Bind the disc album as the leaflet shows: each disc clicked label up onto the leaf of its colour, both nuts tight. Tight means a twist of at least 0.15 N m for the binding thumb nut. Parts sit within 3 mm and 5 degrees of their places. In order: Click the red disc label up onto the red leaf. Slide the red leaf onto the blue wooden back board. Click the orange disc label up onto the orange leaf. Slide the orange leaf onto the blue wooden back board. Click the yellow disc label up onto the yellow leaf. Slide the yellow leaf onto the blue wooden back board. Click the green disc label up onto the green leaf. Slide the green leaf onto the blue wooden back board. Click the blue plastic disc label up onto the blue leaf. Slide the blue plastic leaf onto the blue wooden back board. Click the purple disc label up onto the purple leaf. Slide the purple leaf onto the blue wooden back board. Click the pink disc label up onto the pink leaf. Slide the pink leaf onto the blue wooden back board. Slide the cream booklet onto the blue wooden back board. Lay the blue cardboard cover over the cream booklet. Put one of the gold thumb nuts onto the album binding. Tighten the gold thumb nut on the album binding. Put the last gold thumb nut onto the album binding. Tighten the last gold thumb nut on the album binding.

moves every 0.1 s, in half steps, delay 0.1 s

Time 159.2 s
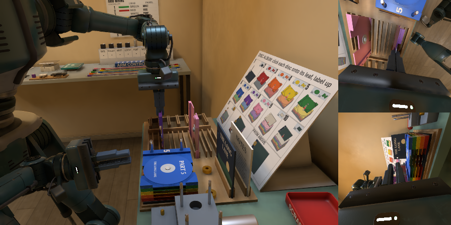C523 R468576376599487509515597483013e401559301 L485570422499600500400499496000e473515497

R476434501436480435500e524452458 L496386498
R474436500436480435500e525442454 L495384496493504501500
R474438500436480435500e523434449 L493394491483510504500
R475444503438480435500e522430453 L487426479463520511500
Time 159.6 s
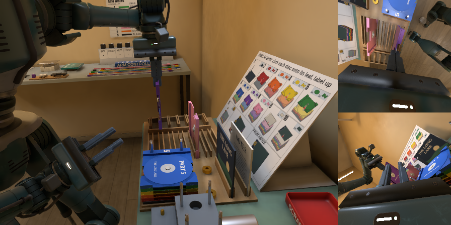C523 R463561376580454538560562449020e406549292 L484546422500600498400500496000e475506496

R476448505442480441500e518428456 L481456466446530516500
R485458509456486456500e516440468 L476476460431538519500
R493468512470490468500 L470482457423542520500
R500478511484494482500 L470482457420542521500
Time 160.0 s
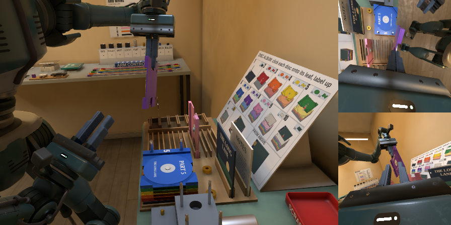C523 R459551377554447566581513444020e410535283 L481535417488595470401493514000e469506505

R504488510 L473484461427540520500
L477490467442532515500
L479496472459522511500e496520498
L484502480478510506500e500512496
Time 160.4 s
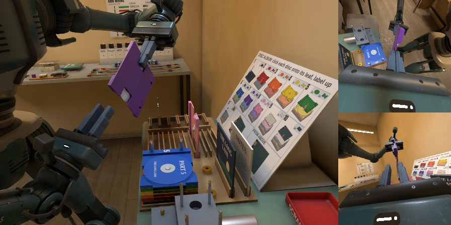C523 R459547379546449573584498446020e412532282 L474532407459559430413497549000e462513510

L492506488490504502500e502506496
R500500500 L496504494e501504498
L499502497
hold
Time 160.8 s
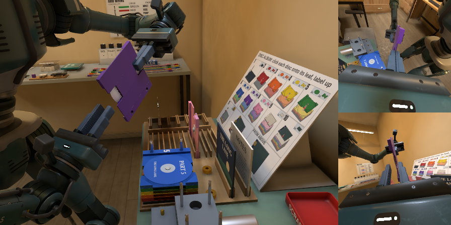C523 R459547379546449573584499446020e412532282 L472532404453550427416500554000e462515510

hold
hold
R505494509500500500496
R510488517
R517480527
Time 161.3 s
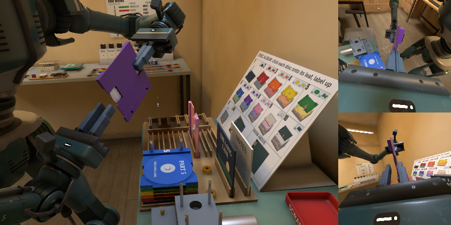C523 R459546381546449573584499446016e412532283 L472532404454550427416500554000e462515510

R521476533
R516480528
R510486517498500499484
R505494509
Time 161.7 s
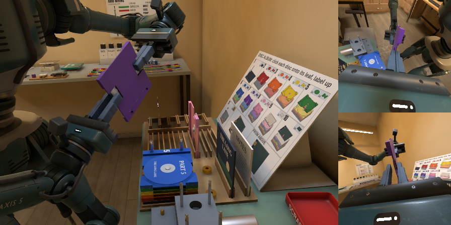C523 R463542386546449573584499446012e415533285 L472532404454550427416500554000e462515510

R501498503500500500500
hold
L498500499500500500518
hold
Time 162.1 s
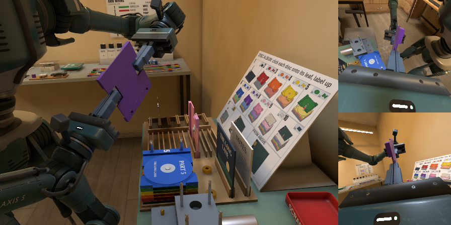C523 R464541387546449573584498446000e416533286 L472532404454550427416500554000e462515510

hold
hold
L502498501
R500502496502500501500 L505494509
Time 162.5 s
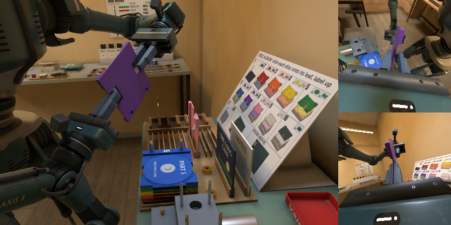C523 R464541387546449573584498446000e416533286 L472532404454550427416500554018e462515510

R498508490505502504500 L511490515502498501500
R502514484517504516500e492516503 L518490520507496499500
R511520479531508530500e488530512 L522492520512492496500
R520526478543514544500e483546521 L522502509519486495500
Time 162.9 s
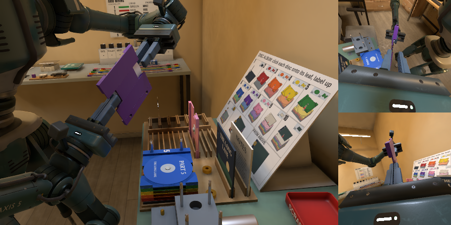C523 R464543385550448569583506445000e415534286 L474531407455552427415499552018e461514511

R527530477554518553500e476558527 L520514499526482494500
R530534475561518558500e474558531 L516522492529482493500
R532538474564518561500e474552531 L517522490532482491500
R531540476561518562500e477544529 L516522492532480491500
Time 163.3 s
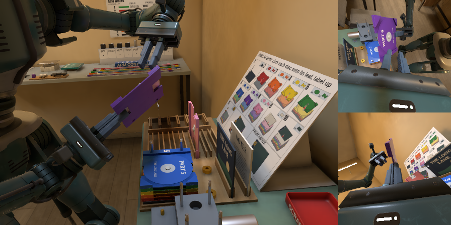C523 R470551379579452538561562450000e410545291 L479534407467568435409494540018e463511509

R529542477561518562500e479538526 L515522491532480491500
R526544478558518559500e482532523 L515522491530480491500
R525548482554516553500e486526522 L516522492530480491500
R522554488543514542500e491522522 L516522494532480491500
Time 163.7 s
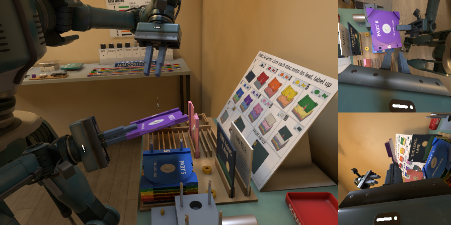C523 R476561374598483510519596481000e406554297 L482538405481584449403493524018e469510504

R521558496531510530500e496518520 L516520494532480491500
R516556502515504515500e499514517 L516520494531480493500
R511546505505500504500 L516518494529480493500
R506530502 L513518495529482493500
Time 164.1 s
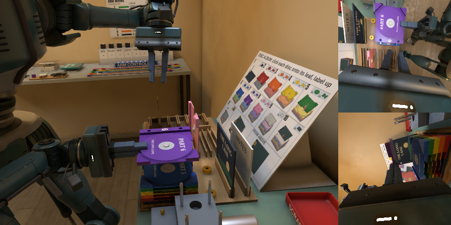C523 R480573373600500503500600500000e405558301 L486543404492594468401494508018e476508495

R502516501 L513516495527484492500
R500506500500500500500 L510512496520488493500
L505506498512492496500
hold
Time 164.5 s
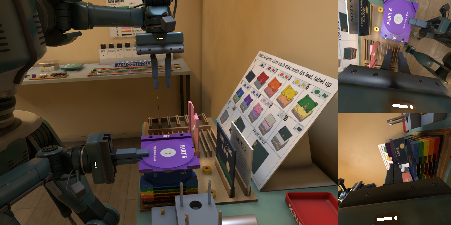C523 R480576373600500503500600500000e404559302 L488546403499599485400499497018e482506486

L500502500503498499500
hold
hold
hold
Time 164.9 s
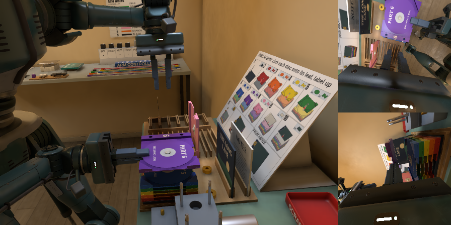C523 R480576373600500503500600500000e404559302 L488546403500599487400500495018e482506484

R500500504 L498504521502500501500
R500500506 L496508546504500502500
R499500513 L492514581504500500500
R499500513 L490518608506500500500
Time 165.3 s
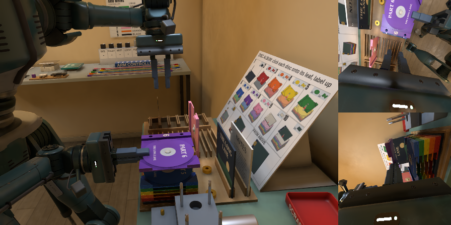C523 R480576374600500503500600500000e404559303 L488547410500599488400499496018e480506488

R500502511 L487520625508500501500
R500504506 L487522631511500500500
R500508504 L485524635511500500500
R499512502 L486524633511500500500
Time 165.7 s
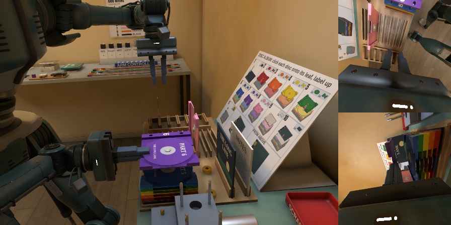C523 R480577376600500503500600500000e405560305 L485552436500600494400500496018e465505509

R500514500 L489534616508500501500
R500514500 L492546596508500501500
R500514500 L496556563
R500512500 L497558533
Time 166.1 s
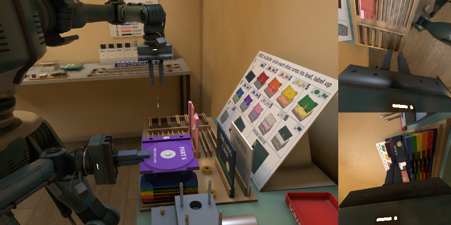C523 R480580377600500503500600500000e404561306 L482560460499600500400499496018e444500523

R500508500 L499544513
L500524504
R500504500 L500510500
L501504498
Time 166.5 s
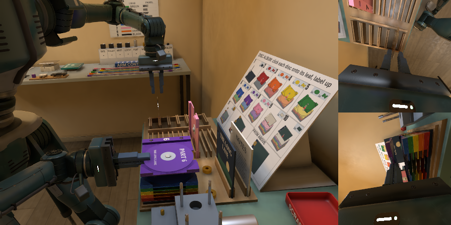C523 R480581377600499503501600500000e404561306 L482568463499600500400499496018e441500524

L501502498
hold
hold
hold
L500508500502500501497
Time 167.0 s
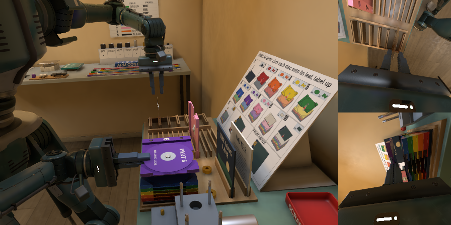C523 R480581377600499503501600501000e404561306 L482569462499600500400499496018e441500524

L500518500
L500528500500500500500
L503534499
L501530498
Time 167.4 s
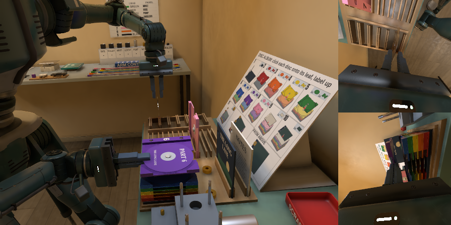C523 R480581377600499503501600501000e404561306 L482573462499600501400499495015e442501524

L500520500500500500485
hold
hold
hold
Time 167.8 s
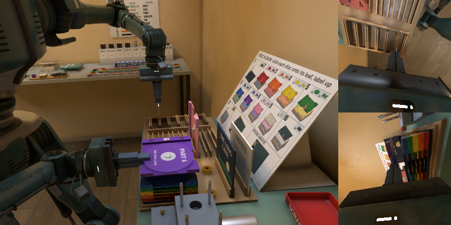C523 R480581377600499503501600501000e404561306 L482577462499600500400499496001e443502523

hold
L502490501
L502474501
R502502501 L500446500
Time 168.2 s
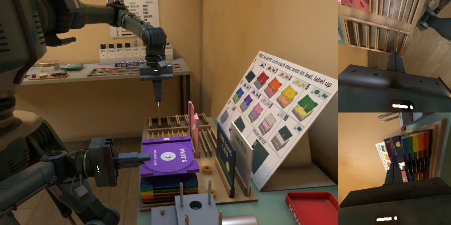C523 R480581377600499503501600501000e404561306 L482575462499600501400499496000e443502523

L500420500
L501396498
R499502502 L502384494
R497502501 L511394479501500498500
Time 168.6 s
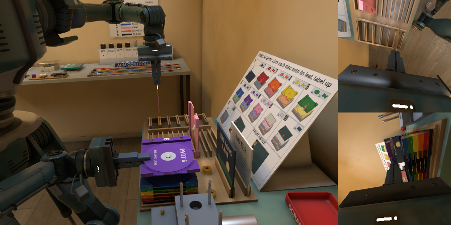C523 R480581377600499503501600501000e404561306 L482556462499600500400499496001e441499524

R498502499e500500500 L523416455e559504472
Re504494495 L542450424500500496500
R501502498 L557476400501500492500
L563492385499500491500
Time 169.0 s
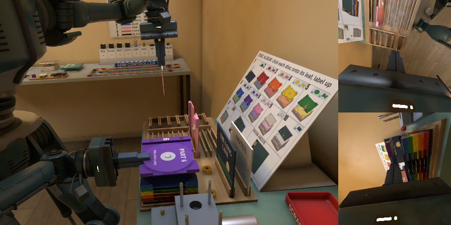C523 R480581377600499503501600500000e404561306 L489541450502600501400502496000e452500519

R503502499 L562500383499500491500
L555520399499500491500
L547540422
R500502500497500501500 L534560455500500496500
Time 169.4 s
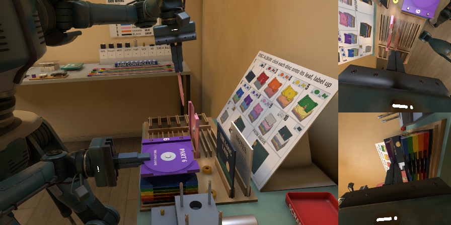C523 R480581377600499503501600501000e405561306 L500542429508600501400508496000e474503499

L519568480
L509552495
L504528502
L502514501
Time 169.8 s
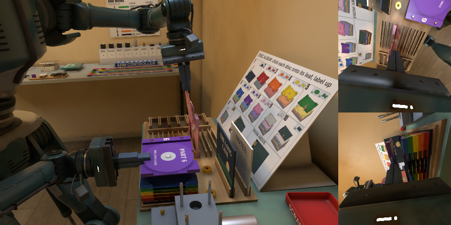C523 R480581377600500503500600500000e405561306 L505555423510600501401510496000e477508494

hold
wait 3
L500502500
hold
hold
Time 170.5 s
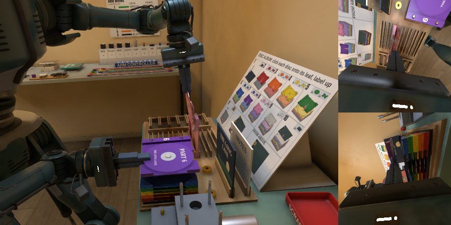C523 R480581377600500503500600500000e405561306 L505556423510600501401510496000e476509494

R502502501
hold
R499502502
R497502501
R498502499
hold
R499502497
R501502498
hold
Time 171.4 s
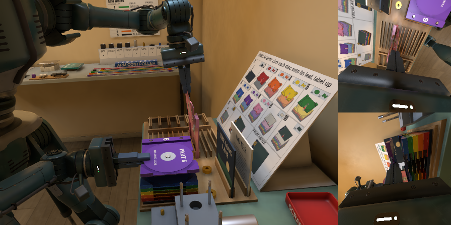C523 R480581376600500503500600500000e404561306 L505556423510600501401510496000e476509494

hold
R502498501
hold
R499500502
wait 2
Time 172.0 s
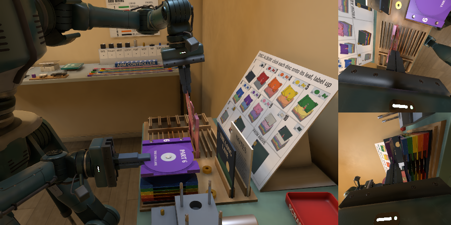C523 R480581377600500503500600500000e404561306 L505556423510600501401510496000e476509494

hold
R500506500 L502506501
R500512500 L502516501
R500516500501500503500 L502530501
R500518500500500504500 L504540502
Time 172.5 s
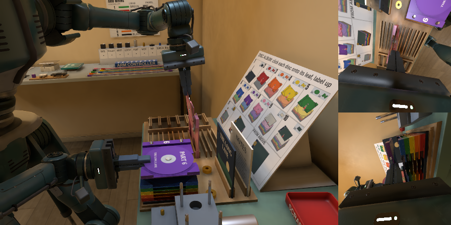C523 R480583377600500503500600499000e404561306 L506558423510600501401510496000e476510494

R500514500 L506548500e497512501
R500510500499500502514 L504552500e497512501
R500504500499500502507 L506550500498498499500
L506546500
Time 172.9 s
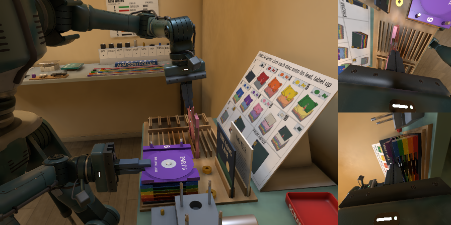C523 R480586376600503503497600499005e404561307 L507569423510600501401510496000e476513494

L506534500500500504500
R496498500 L506520500501500509500
R487498499 L509508499500500511500
R478500500 L511502500499500513500
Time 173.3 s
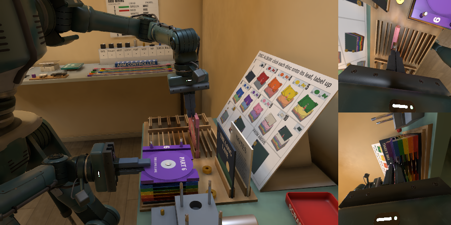C523 R480585377600503503497600499004e404561307 L508575424505600501400505495000e476515493

R470500499 L513498501498500510500
R468500498e489500491 L513498501500500506500
R475500498 L511498500500500504500
R487500501 L509500499500500504500
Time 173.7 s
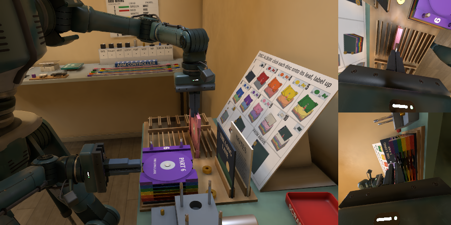C523 R474585376600503503497600499004e401562305 L510575424498600500400498495000e477516491

L509500499
R498500499
hold
R500500500
hold
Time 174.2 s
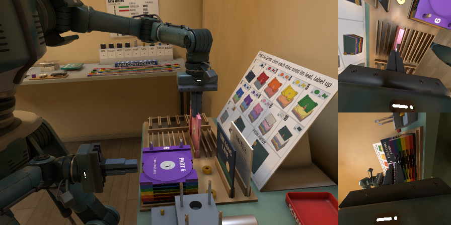C523 R472585376600503503497600499004e400562305 L511575424496600500400496495000e478516490

hold
R496490498 L502498501
R492478499499498497500 L500496500500500496500
R484462498490496487500 L496488500500500494500
R479448498478494476516 L494474500500500494500
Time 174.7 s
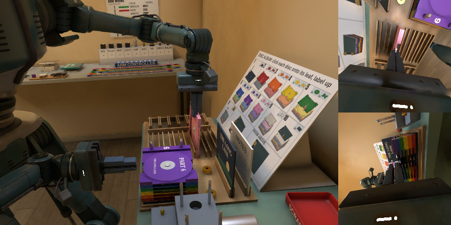C523 R471583376600502503498600499004e400562304 L511575424496600500400496495000e477516490

R479440498460488460500e511478474 L496450500500500496500
R479438498447484445500e521468465 L496426500
R478436500440480436500e522460462 L498400499
R476438501436480435500e524452458 L496384498
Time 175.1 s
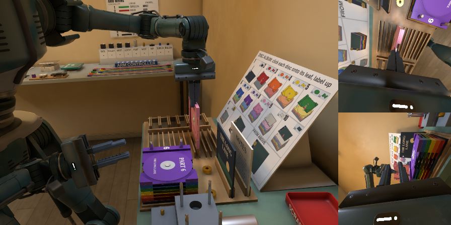C523 R468572376598482512521595478020e401557299 L510567424499600500400499495000e477512492

R473440502436480435500e525444454 L489384495493504501500
R473444502436480435500e524438453 L479396489483510504500
R474446505438480435500e521432455 L456424480464520509500
R476452505441480439500e519428458 L432454465446530516500
